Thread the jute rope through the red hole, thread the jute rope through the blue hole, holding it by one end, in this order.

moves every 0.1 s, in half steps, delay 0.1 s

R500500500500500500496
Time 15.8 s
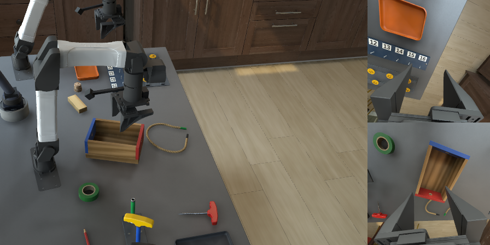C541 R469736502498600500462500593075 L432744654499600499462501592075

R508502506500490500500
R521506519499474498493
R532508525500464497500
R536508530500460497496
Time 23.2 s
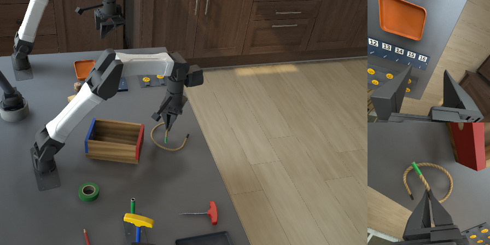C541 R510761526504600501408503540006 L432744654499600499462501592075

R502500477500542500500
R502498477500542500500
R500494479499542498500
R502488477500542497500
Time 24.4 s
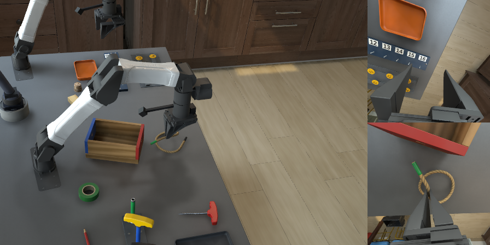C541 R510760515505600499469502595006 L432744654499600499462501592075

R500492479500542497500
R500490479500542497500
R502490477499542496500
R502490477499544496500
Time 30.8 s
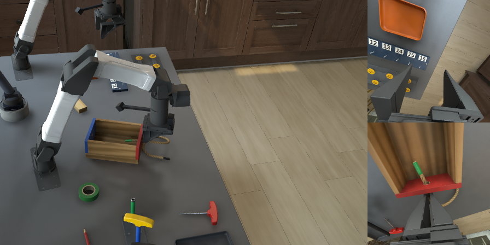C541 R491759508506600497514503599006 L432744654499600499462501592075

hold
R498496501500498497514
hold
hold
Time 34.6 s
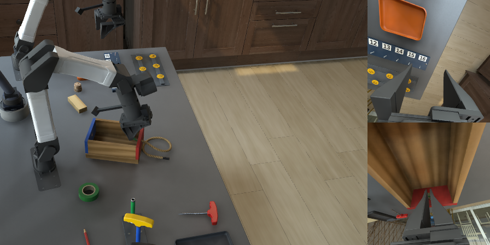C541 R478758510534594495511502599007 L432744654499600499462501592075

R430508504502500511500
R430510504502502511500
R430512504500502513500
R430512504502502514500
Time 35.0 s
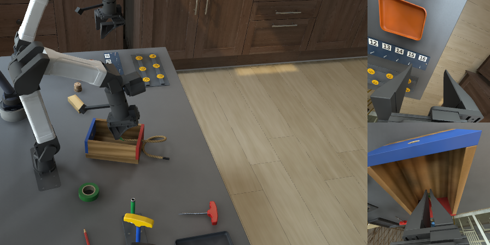C541 R466760511528596495512501599007 L432744654499600499462501592075

R433512502500500513500
R453508501
R476504500501500504500
hold
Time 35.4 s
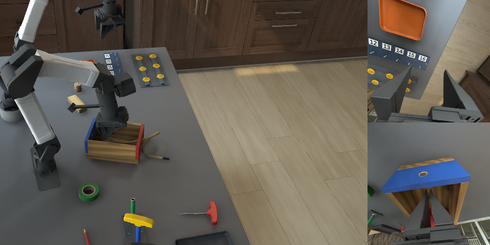C541 R457761511522597496512502599007 L432744654499600499462501592075

hold
hold
hold
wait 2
R492502499500500503517
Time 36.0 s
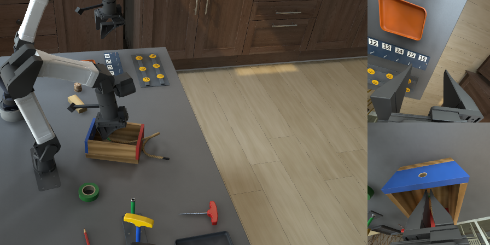C541 R456761511522598496512501599007 L432744654499600499462501592075

hold
hold
hold
R496496498
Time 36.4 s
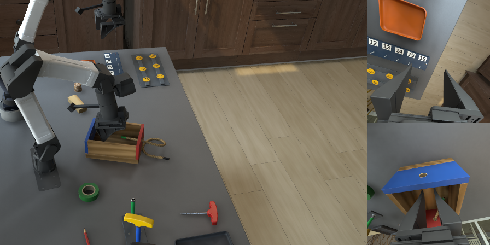C541 R456761511521598496511502599024 L432744654499600499462501592075

R513474497
R537452497500500500500
R568456500502502499500
R580478498502502499500
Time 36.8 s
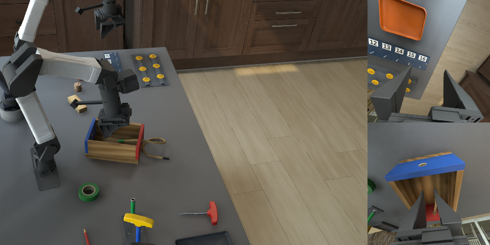C541 R461756511522598496512502599024 L432744654499600499462501592075

R583494495
R579498493
R557498496
hold
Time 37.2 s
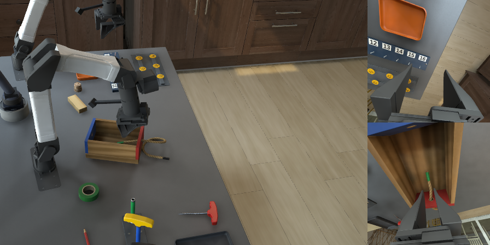C541 R476755510521598495513502599024 L432744654499600499462501592075

hold
hold
hold
R505500503501500502500
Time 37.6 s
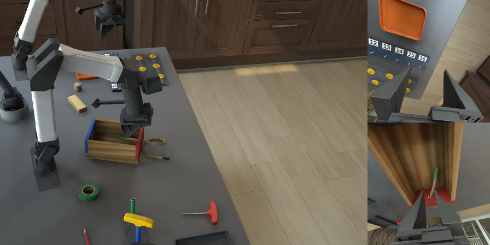C541 R477754510522598495513502599024 L432744654499600499462501592075

hold
hold
hold
hold
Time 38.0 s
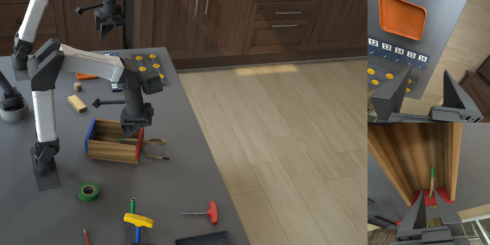C541 R477755510521598496513502599024 L432744654499600499462501592075

hold
hold
hold
hold
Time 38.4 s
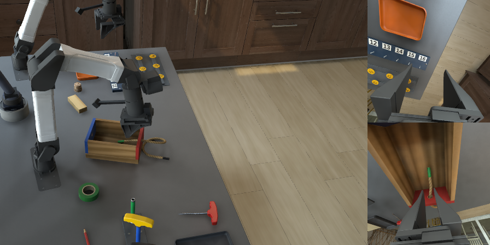C541 R477755510521598496513502599024 L432744654499600499462501592075

hold
hold
hold
hold
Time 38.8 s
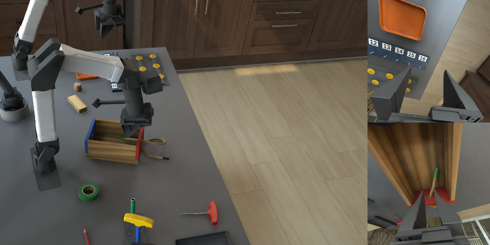C541 R477755510521598496513502599024 L432744654499600499462501592075

hold
hold
hold
hold
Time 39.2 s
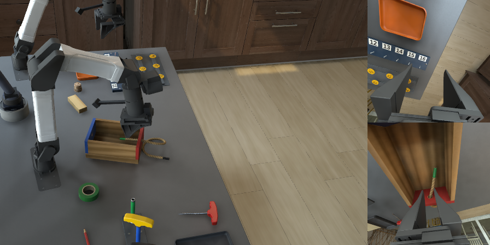C541 R477755510521598496513502599024 L432744654499600499462501592075

hold
hold
hold
hold
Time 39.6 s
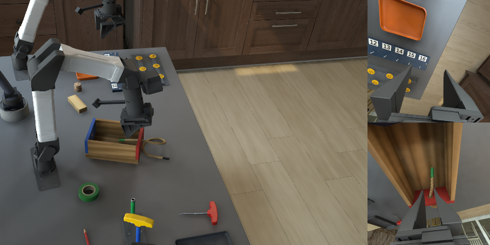C541 R477755510521598496513502599024 L432744654499600499462501592075

hold
hold
hold
hold
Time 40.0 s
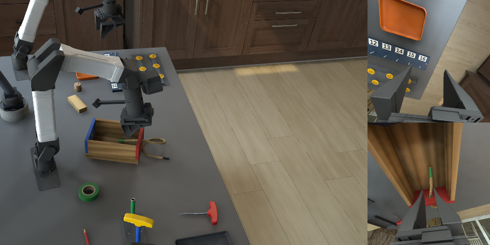C541 R477755510521598496513502599024 L432744654499600499462501592075

hold
hold
hold
hold
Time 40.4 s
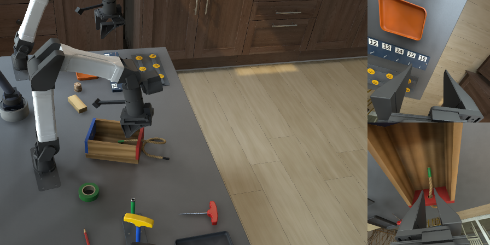C541 R477755510521598496513502599024 L432744654499600499462501592075

hold
hold
hold
hold
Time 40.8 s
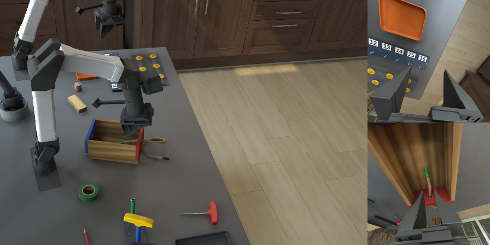C541 R477755510521598496513502599024 L432744654499600499462501592075

hold
hold
hold
hold
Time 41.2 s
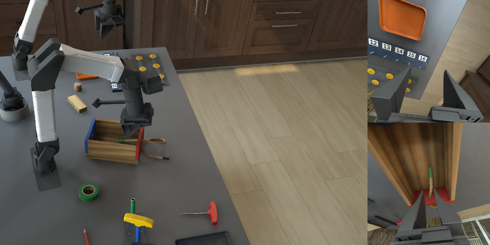C541 R477755510521598496513502599024 L432744654499600499462501592075

hold
hold
hold
hold
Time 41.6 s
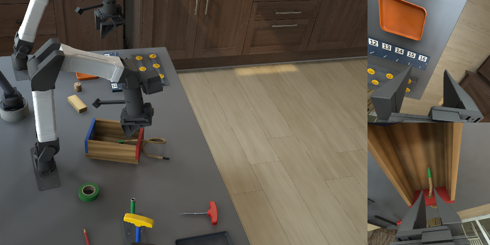C541 R477755510521598496513502599024 L432744654499600499462501592075

hold
hold
hold
hold
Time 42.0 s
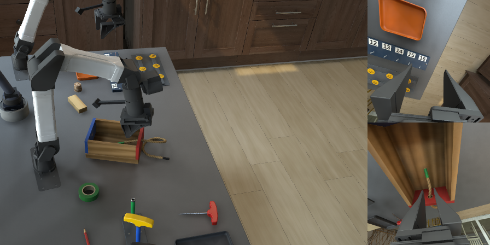C541 R477755510521598496513502599024 L432744654499600499462501592075

hold
hold
hold
hold
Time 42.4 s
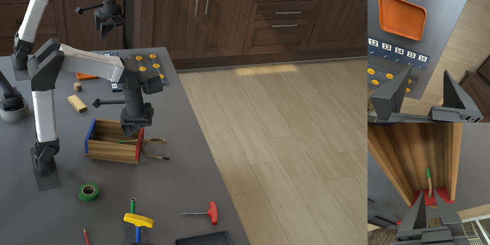C541 R477755510521598496513502599024 L432744654499600499462501592075

hold
hold
hold
hold
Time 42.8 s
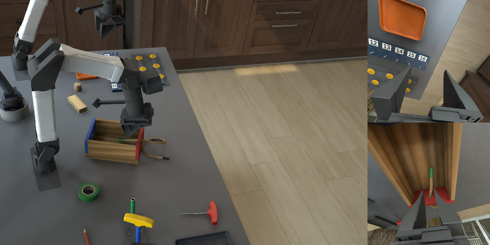C541 R477755510521598496513502599024 L432744654499600499462501592075

hold
hold
hold
hold
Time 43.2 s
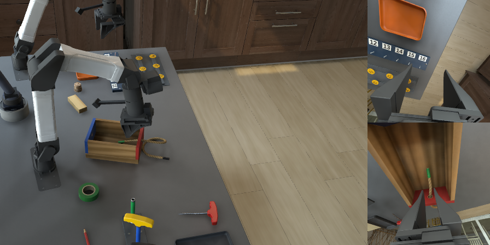C541 R477755510521598496513502599024 L432744654499600499462501592075

hold
hold
hold
hold
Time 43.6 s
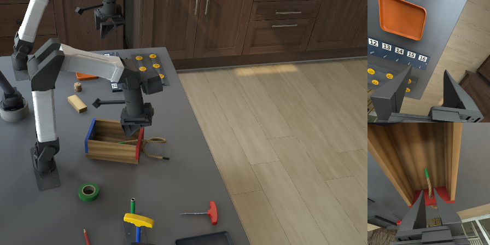C541 R477755510521598496513502599024 L432744654499600499462501592075

hold
hold
hold
hold
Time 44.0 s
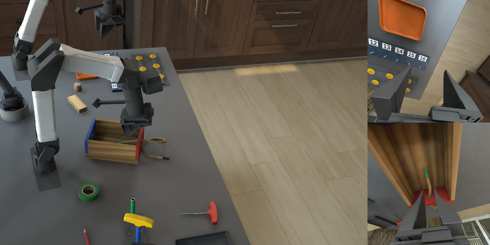C541 R477755510521598496513502599024 L432744654499600499462501592075

hold
hold
hold
hold
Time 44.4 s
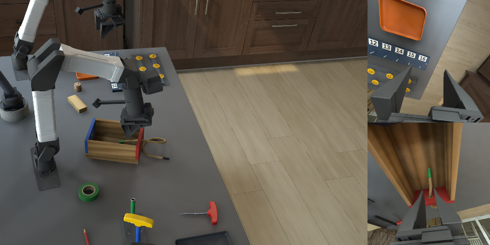C541 R477755510521598496513502599024 L432744654499600499462501592075

hold
hold
hold
hold
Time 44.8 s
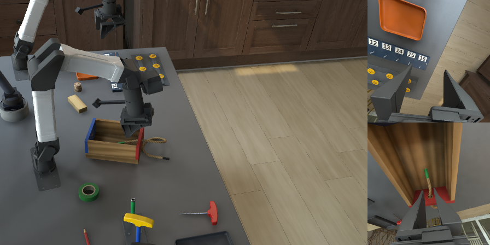C541 R477755510521598496513502599024 L432744654499600499462501592075

hold
hold
hold
hold
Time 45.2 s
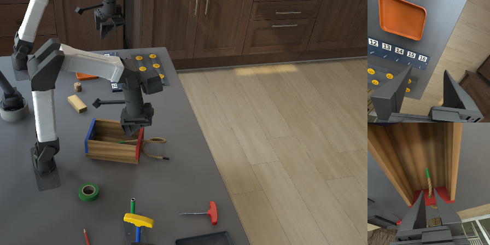C541 R477755510521598496513502599024 L432744654499600499462501592075

hold
hold
hold
hold
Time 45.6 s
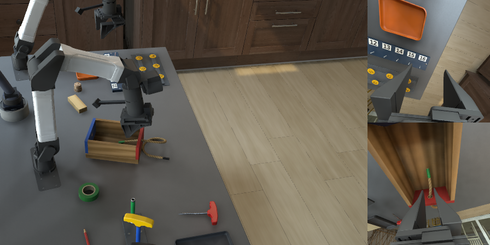C541 R477755510521598496513502599024 L432744654499600499462501592075

hold
hold
hold
hold
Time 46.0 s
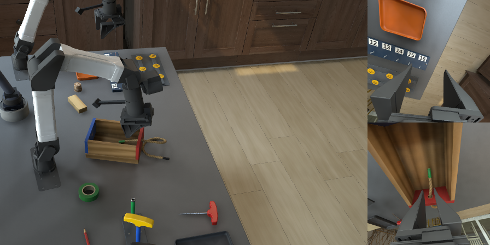C541 R477755510521598496513502599024 L432744654499600499462501592075

hold
hold
hold
hold
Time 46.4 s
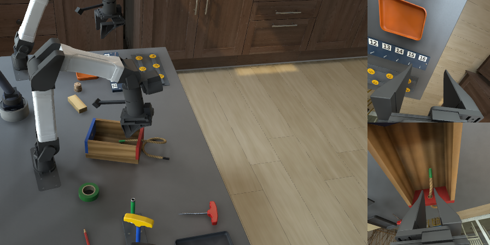C541 R477755510521598496513502599024 L432744654499600499462501592075

hold
R500508500501500486500
R500516500501500473500
R502520499500502463500
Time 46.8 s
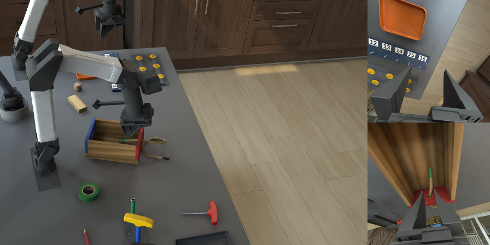C541 R478756510527596496513501599024 L432744654499600499462501592075

R507518505500502463500
R510520505501502467500
R510524502502502477500
R509530498
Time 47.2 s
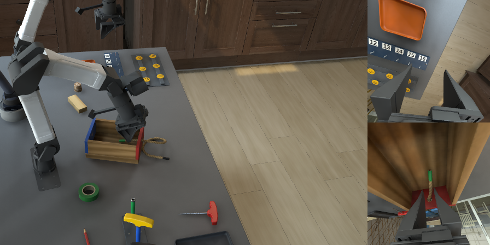C541 R479760511547588496513497599024 L432744654499600499462501592075

R506530495
R503522497
R500514497498500501500
hold
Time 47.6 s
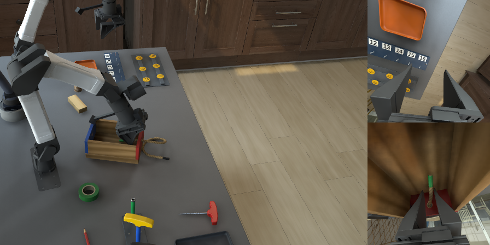C541 R480764510550586497514496599024 L432744654499600499462501592075

R497508497497500503476
hold
hold
hold
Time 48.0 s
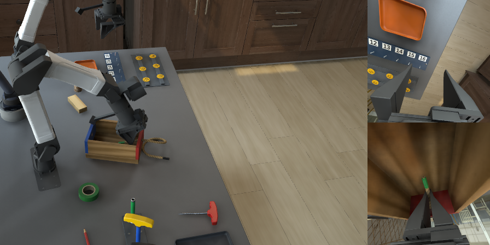C541 R480764510550587496514497599006 L432744654499600499462501592075

hold
hold
R484500500500500516500
R467494502501500528500
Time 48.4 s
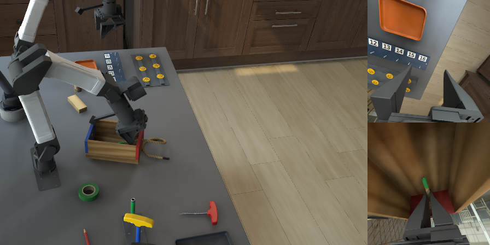C541 R480764510549587496514497599006 L432744654499600499462501592075

R459488504503500537500
R457486502503500537500
R459488501503502537500
R457490500501502536500
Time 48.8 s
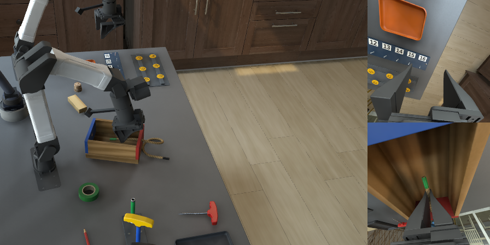C541 R471762510527596497514500599006 L432744654499600499462501592075

R457490500500500537500
R459490501501500536500
R466492503501500523500
R476496502
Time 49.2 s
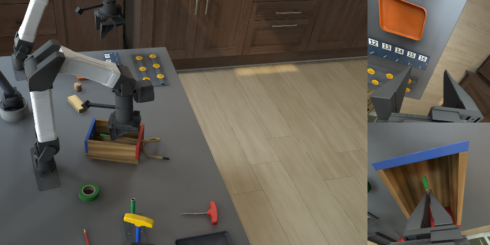C541 R463761510504600497513503599006 L432744654499600499462501592075

R489498502
R493500501501500502500
hold
hold
R490502503
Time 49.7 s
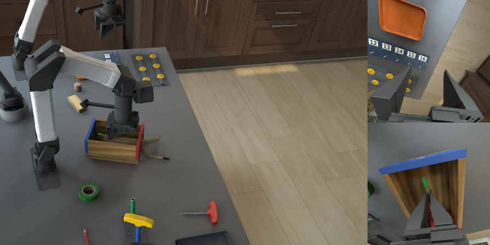C541 R461761510502600497513503599006 L432744654499600499462501592075

R487506506
R482508507
R482508507
R484504506
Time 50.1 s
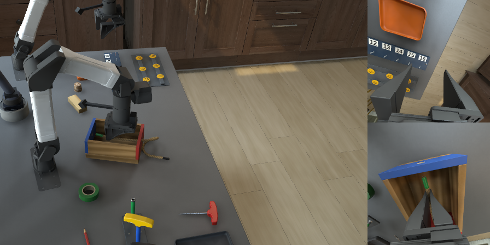C541 R459762511501600496513504599006 L432744654499600499462501592075

R488502505
hold
hold
hold
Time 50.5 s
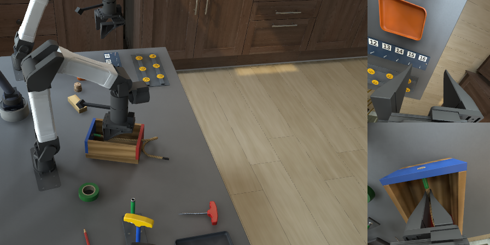C541 R458763511501600496513504599006 L432744654499600499462501592075

R491496502
R486494502
R484496500501500502500
R487498500
R487498500
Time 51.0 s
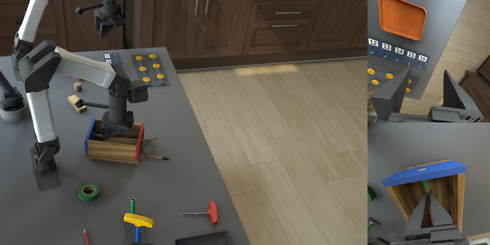C541 R456762511501600497513503599006 L432744654499600499462501592075

R486498502
R481498503
R477498501
R474500501502502499500
